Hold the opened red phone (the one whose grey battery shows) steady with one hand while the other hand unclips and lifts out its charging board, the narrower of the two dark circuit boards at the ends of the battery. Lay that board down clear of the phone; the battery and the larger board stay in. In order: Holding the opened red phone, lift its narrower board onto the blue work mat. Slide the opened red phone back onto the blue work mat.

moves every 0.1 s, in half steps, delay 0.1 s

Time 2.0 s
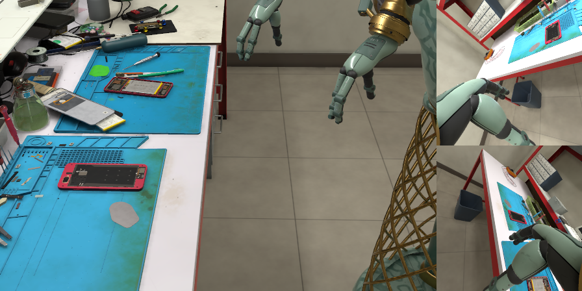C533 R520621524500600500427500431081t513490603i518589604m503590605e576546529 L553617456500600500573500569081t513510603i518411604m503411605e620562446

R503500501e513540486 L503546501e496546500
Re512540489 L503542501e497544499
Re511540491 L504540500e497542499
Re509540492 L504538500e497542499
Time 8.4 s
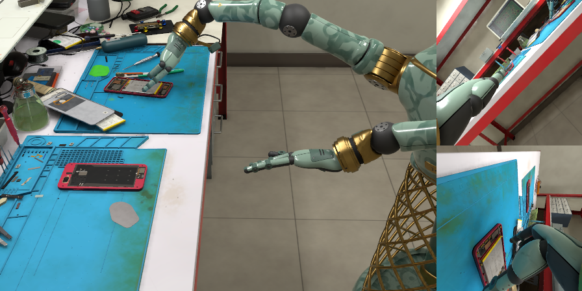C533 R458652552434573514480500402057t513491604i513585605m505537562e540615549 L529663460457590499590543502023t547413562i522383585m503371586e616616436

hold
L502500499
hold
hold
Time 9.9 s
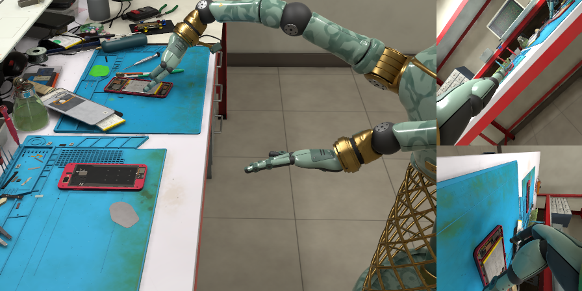C533 R458653551434573514479500402057t513491604i513585605m505537562e540614548 L529663460456590499590544502023t547413562i522383585m503371586e616616436

R506516499
R504514500
R504510500
hold
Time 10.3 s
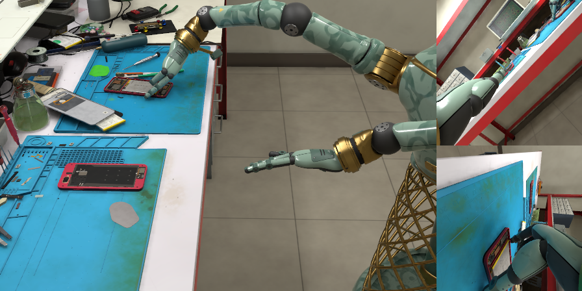C533 R459656551434573514479500402057t513491604i513585605m505537562e540615548 L529663460456590499590544502023t547413562i522383585m503371586e616616436

hold
Rt500506500i500496500
Rt500507499i500495499
Rt500507498
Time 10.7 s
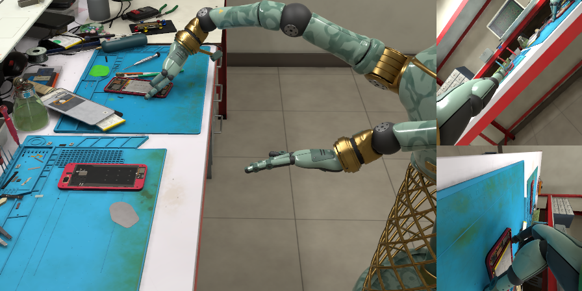C533 R459657551433573514479500402054t512494604i513584606m505537562e540615548 L529663460456590499590544502023t547413562i522383585m503371586e616616436

Rt500507495
Rt500504498i500495496
Rt501507502i501491502m500500499
Rt501513504i501482503m500500497
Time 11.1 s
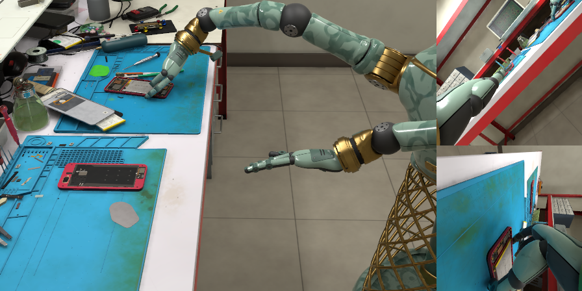C533 R459657551434573514479500402047t512500601i512581603m505537562e540615548 L529663460457590499590543502023t547413562i522383585m503371586e616616436

Rt501520503i501478503
Rt501521501m500500497
Rt502521499i501479500m500500497
Rt504521499
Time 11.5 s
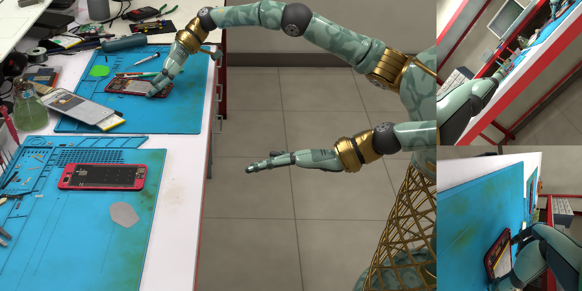C533 R459656550433573514479500402040t509504604i513576606m505537559e540615548 L529663459456590499590544502023t547413562i522383585m503371586e616616436

Rt504517499m500500497
hold
R503504501498500501500
R504500502t505517499m500500498
R504496502
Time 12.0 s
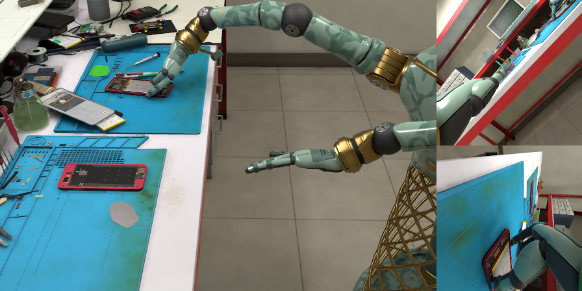C533 R459656550433573515479501402040t509504604i513576606m505537556e540615548 L529663460456590499590544502023t547413562i522383585m503371586e616616436

R507494500
R513490499m500501498
R519488496
R520490495
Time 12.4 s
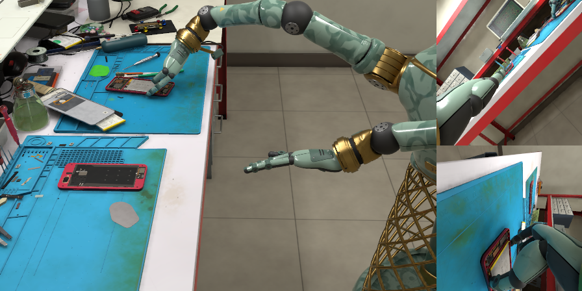C533 R460656551433573514479500402040t512504604i513576606m505537554e541613547 L529663460457590499590543502023t547413562i522383585m503371586e616616436

R522492494t499518498
R520494495
R514496496t501507499
hold
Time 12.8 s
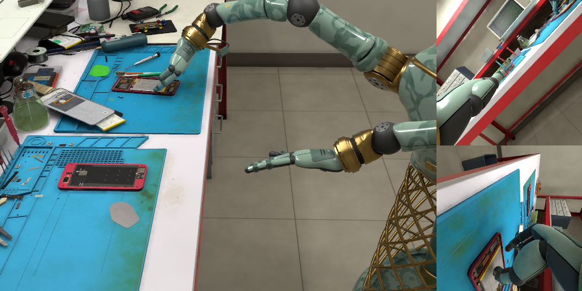C533 R463654550433573514479500402017t512519603i514560605m505538553e544608546 L529663460456590499590544502023t547413562i522383585m503371586e617616436

Rt500481497i499518494m500499510
Rt499485500i499516500m500499509
Rt500494502i500506500m500499506
Rt500492498i500506497m500500503
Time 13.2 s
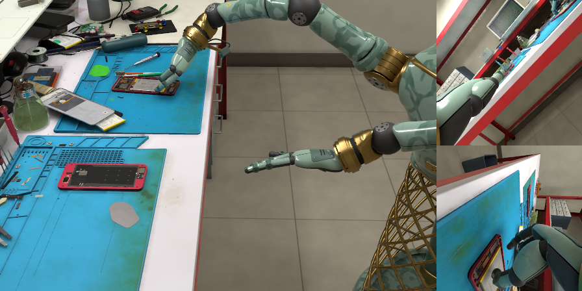C533 R464654550433573514479500402032t513509602i513570603m505536559e544608546 L529663460457590499590543502023t547413562i522383585m503371586e616616436

Rt500498499i500501499m500500501
Rt500505498i500496499m500500499
R503500501t500496498i500503498m500500501
Rt500499499i500500499m500500501
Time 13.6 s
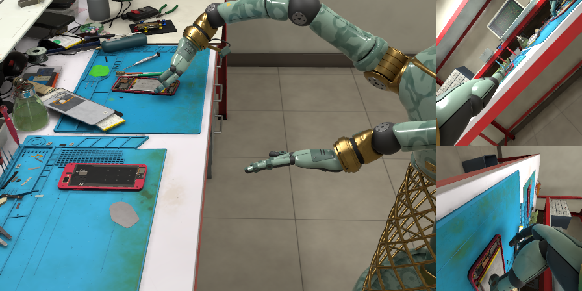C533 R464654550433573514479500402036t513506602i513573603m505536561e544608546 L529663460456590499590544502023t547413562i522383585m503371586e617616436

Rt500504499i500495499m500500499
R504498500t500497498i500503499m500500501
Rt500501500i500500499m500501500
R507498500499500498500t500497495i500500490m500500501
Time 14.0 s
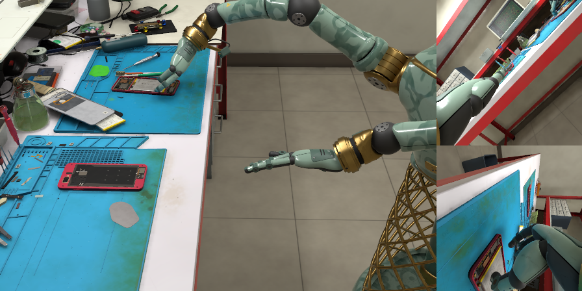C533 R463654550433573514479500402032t513508601i513570601m505536561e544608546 L529663460457590499590544502023t547413562i522383585m503371586e616616436

R512498505499498494500t500507491i500494492
R514496508499498491500t500508499i500494500m500500499
R517496509498498489500t500499497i500501498m499500500
R518496508498498489500t500500496i500500497
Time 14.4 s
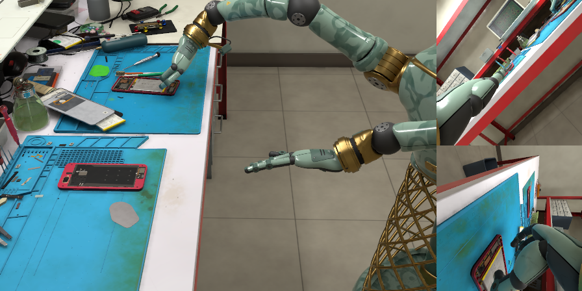C533 R465654551436576513480500402029t513511595i513567594m505536562e544608546 L529663460456590499590544502023t547413562i522383585m503371586e616616436

R518500508498498489500t500498494i500501495m500500501
R516504507498498489500t500501496i500499498
R513510506498496489500t500502499
R509512504497496490500t500509499i501489498m500500498
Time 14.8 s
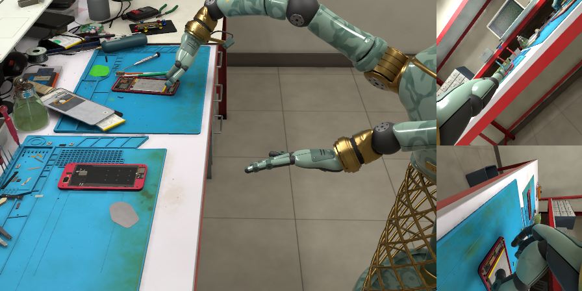C533 R468654552442581511482500402030t513510591i513568591m505537562e543609548 L529663460456590499590544502023t547413562i522383585m503371586e616616436

R505512501498498492500t500502500i500498500m500500499
R505510501499500494500t500506499i500495499
R506508499500500496500t500498500i499504501m500500501
R505508497
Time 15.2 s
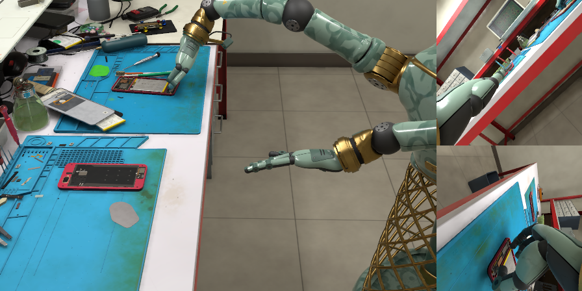C533 R469657553448585509484500401022t513515590i514562591m505537561e542613550 L529663460457590499590543502023t547413562i522383585m503371586e616616436

R506510499
R512508497499500498500
R522506494499502494500
R530504487498506489500i500501500
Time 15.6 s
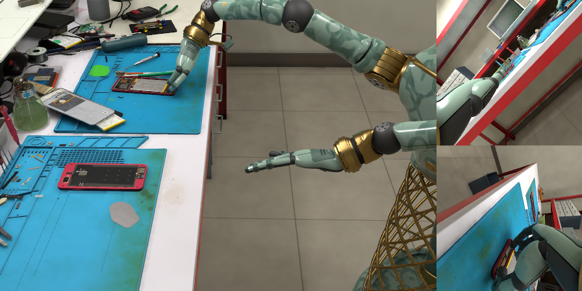C533 R470658553449586508484500401024t513514590i513565591m505537562e541613549 L529663460456590499590544502023t547413562i522383585m503371586e616616436

R531504478497512483500t502499500
R528504468495520480500
R521504460494526478500
R515504454494528478500t503500500i500502501
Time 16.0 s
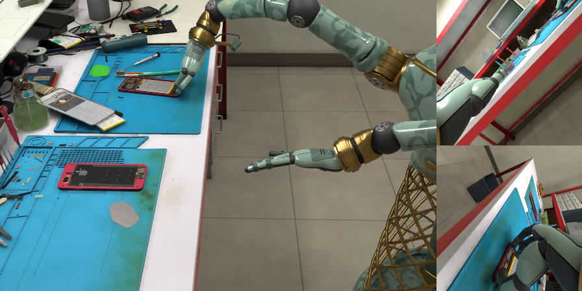C533 R475658549459591510474499403025t511513590i513564591m505537562e544608544 L529663460456590499590544502023t547413562i522383585m503371586e616616436

R508504454493528481500t504500500 L502500499
R505504456492528482500t504500500i499503501
R503504457489530481500i500504501
R500504456489530481500i499503501
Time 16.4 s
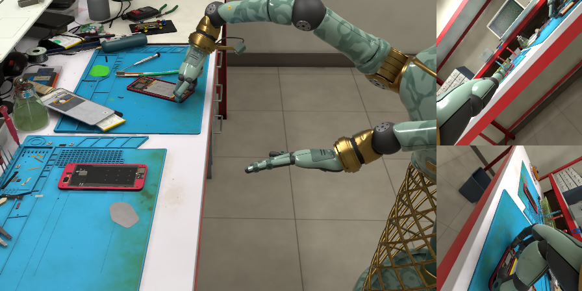C533 R477659540476596512455500411026t512512590i513565591m505537562e544607535 L529663460457590499590543502023t547413562i522383585m503371586e616616436

R497502455488530484500t504501500
R496502454490530487500
R497502455493528492500i500501501
R498502460494524497500t502501500i500499500
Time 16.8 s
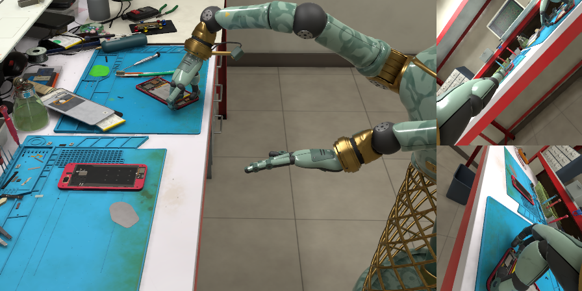C533 R477659530491599509436501423027t514512590i513567592m505537562e544608528 L529663460457590499590543502023t547413562i522383585m503371586e616616436

R498502469497520499500t500501500i500499499
R498500480498512501500t500504500i501496499m500500499
R499494494t500505500i501495499m500500497
R498488501495498496500t500505499
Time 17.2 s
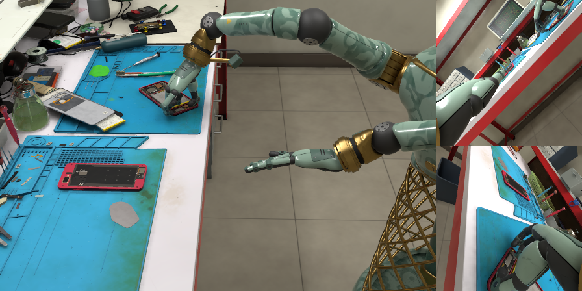C533 R476659524493599508426500433027t513512590i513566591m505537562e546609522 L529663460456590499590544502023t547413562i522383585m503371586e616616436

R496484505489490488500t500504499i500496499m500500497
R497486506487488489500t499497500i499503500m500500503
R501494506493494495500m500500503 L504500500
Rt500496501
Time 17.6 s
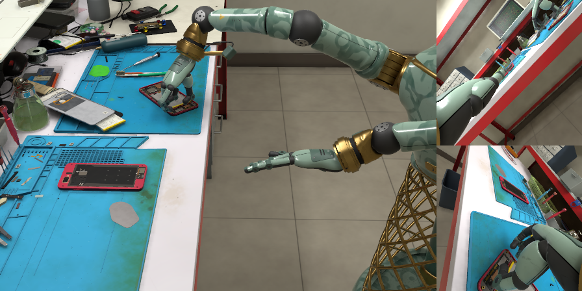C533 R474656524500600501430501429020t513517590i514562591m505537559e542612529 L529663460457590499590544502023t547413562i522383585m503371586e616615436

hold
L504500500
hold
R505500501
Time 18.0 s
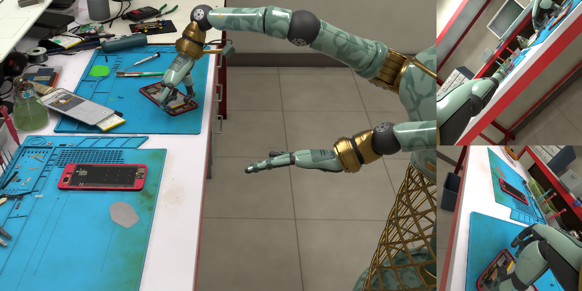C533 R474656524500600500430500428025t513513591i513566591m505537562e542612530 L529663459456590499590544502023t547413562i522383585m503371586e617615436

R512500509500506500500 L503500501
R520498514500514500500
R519500512500512500500
R514506508500508500500
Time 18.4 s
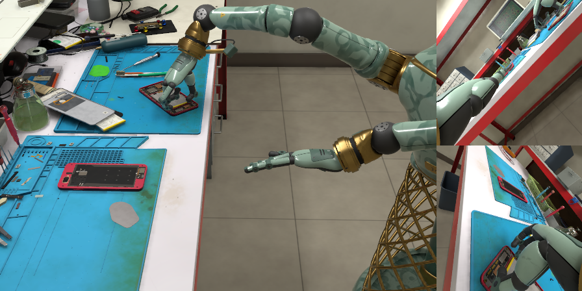C533 R476656526500600500427500432025t513513591i513566591m505537562e543610528 L529663460457590499590543502023t547413562i522383585m503371586e616615436

R507510505
R504512502
R503512501
R504510500
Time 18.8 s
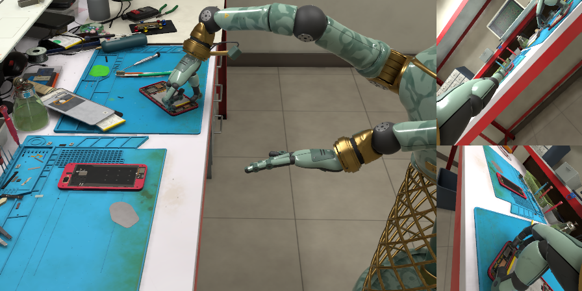C533 R477658527500600500424500435025t513513591i513566591m505537562e544609527 L529663460457590499590544502023t547413562i522383585m503371586e616615436

R504506500
Ri500500501
Rt500499500
hold
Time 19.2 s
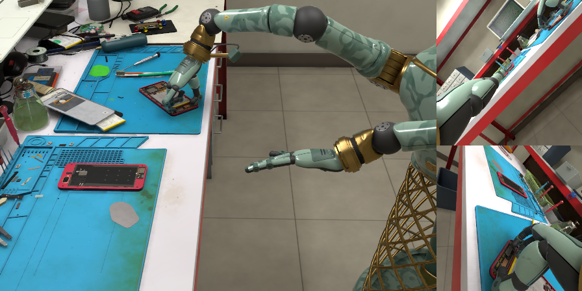C533 R477659527500600500424500435025t513513590i513566591m505537562e544609527 L529663460456590499590544502023t547413562i522383585m503371586e616615436

Rt501504500i500496501
Ri501495501
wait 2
Rt500499500i500499500
Rt500502499i500496499m500500498
Rt500505499i501493498m500500497
Rt500506499
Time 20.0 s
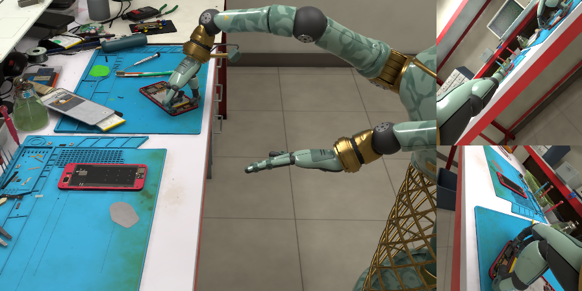C533 R477659527500600500424500435022t514516590i514563591m505537562e544609527 L529663460456590499590544502023t547413562i522383585m503371586e616616436

R505504501t500507499i501491499m500500497
Rm500500497
Ri501491498
Rm500500497
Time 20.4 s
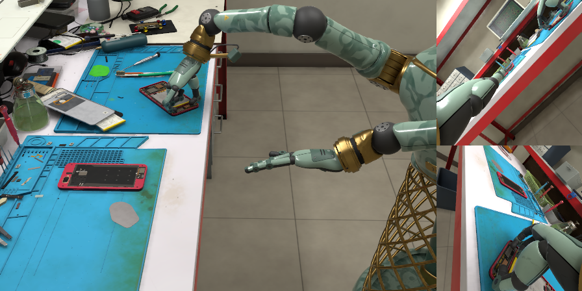C533 R477659527500600500424500435021t513516590i514563591m505537558e544609527 L529663460456590499590544502023t547413562i522383585m503371586e616615436

hold
hold
R505500501m500500498
R505496501
R504494500499500498500
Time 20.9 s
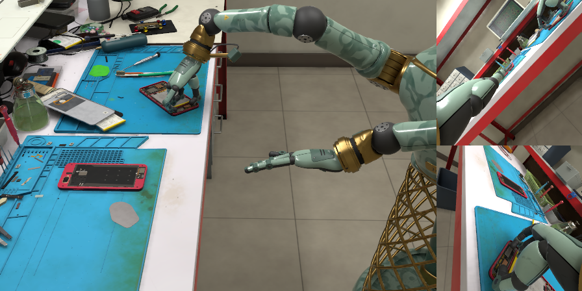C533 R477659527500600500424500435021t513516591i514563591m505537554e544609527 L529663460457590499590543502023t547413562i522383585m503371586e616615436

R503492498496500498500m500501499
R506492494496500498500
R509492488
R509494479499498498500
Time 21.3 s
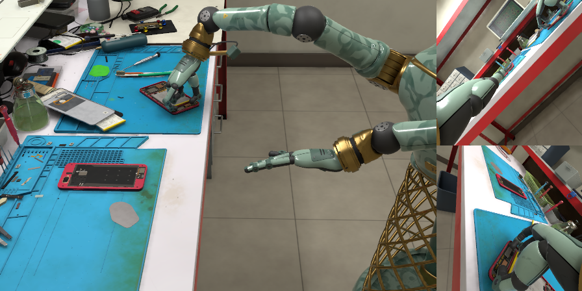C533 R478658527502600498424500435022t513515591i514562591m505538553e544609528 L529663460456590499590544502023t547413562i522383585m503371586e616615436

R510498473499496498500
R513500467500496500500
R515498459500496500500
R515498454500494500500e510498481
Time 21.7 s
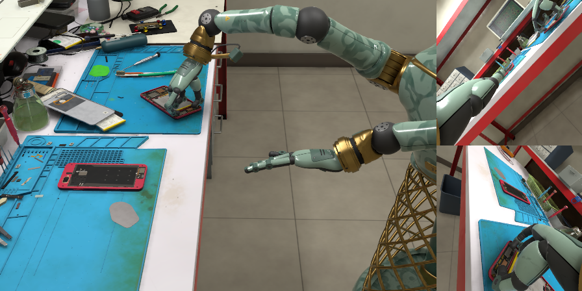C533 R479657520503600498426501433022t514515591i514562591m505538553e545608524 L529663460457590499590543502023t547413562i522383585m503371586e616615436

R517498453500494500500
R519498452498494501500
R518500451498494501500 L502500503
R517500449500494500500 L497502511504504502500
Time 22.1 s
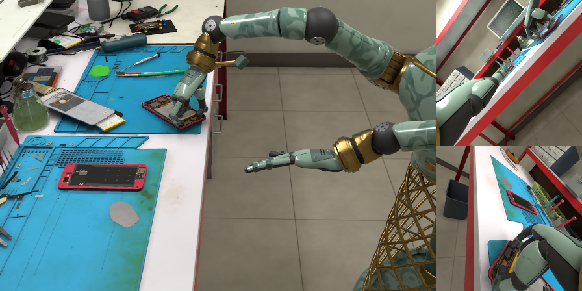C533 R482657509503600497429500430022t514515591i514562591m505538553e548607519 L529663460457590499590543502023t547413562i522383585m503371586e616615436

R516498452 L490502522506506503500
R516498452500496500500 L483504531509508504500
R518500451500494500500 L478506538510510506500
R517500453500494500500 L476508542510512506500
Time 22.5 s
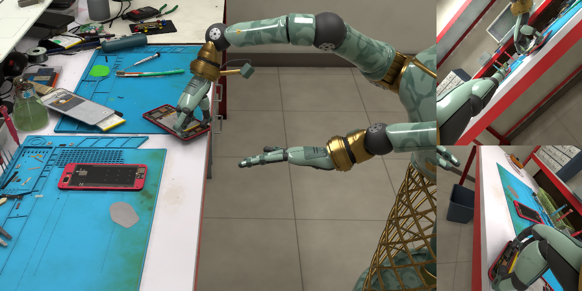C533 R485657498503600498431501427022t514515591i514562591m505538553e551607513 L526663465455589506589545500023t547413562i522383585m503371586e614618437

R516498456498494501500 L475506540510512506500
R515498461 L474506538511512507500
R512498468500496500500 L473508537513512506500
R511500475 L469510534513512506500
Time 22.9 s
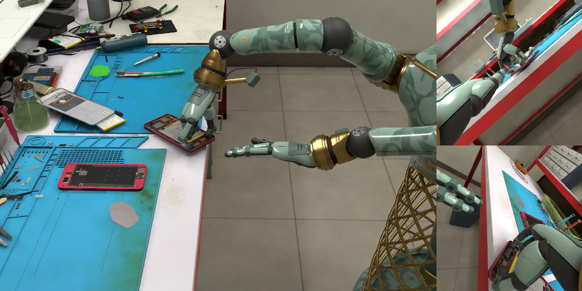C533 R488657489503600498434500425022t514515591i514562591m505538553e554608509 L519665474452586517587549496023t547413562i522383585m503371586e609623441

R508502482502498503500 L468510532511512507500
R507504492503500505500 L472510528510510506500
R506506499505500504500 L478508522506508503500
R504504500506500506500 L486506515504504502500
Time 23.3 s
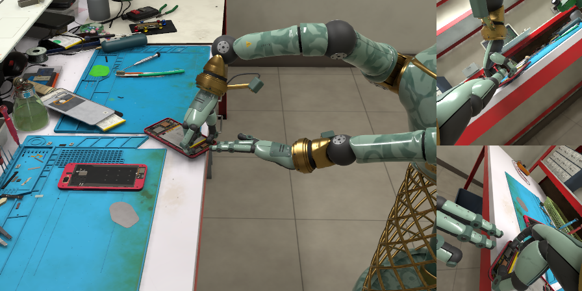C533 R488658486501600500435500424022t513515591i514562591m505538553e555608506 L511667481451583528585553493023t547413562i522383585m503371586e603630448

R504504500506500506500 L492502509
R504502500 L498502504
hold
hold
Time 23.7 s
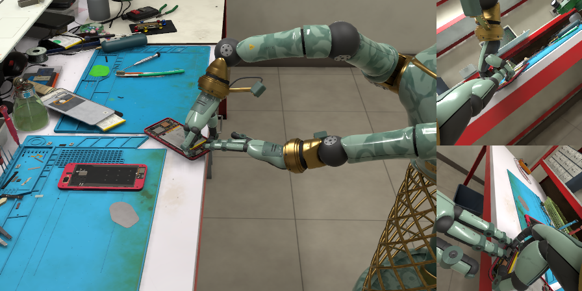C533 R488659486498600503435501424022t513515591i514562591m505538553e557609505 L509668483451582530584553492023t547413562i522383585m503371586e601631453

L507500500
hold
hold
L509500499
R503500501
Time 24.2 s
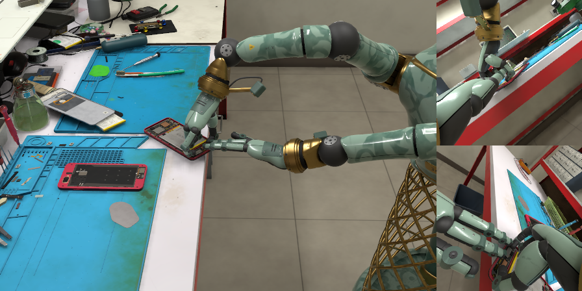C533 R488659486498600503435501424022t513515591i514562591m505538553e557609505 L509668483451582530584553492023t547413562i522383585m503371586e601631453

hold
hold
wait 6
L507500500
hold
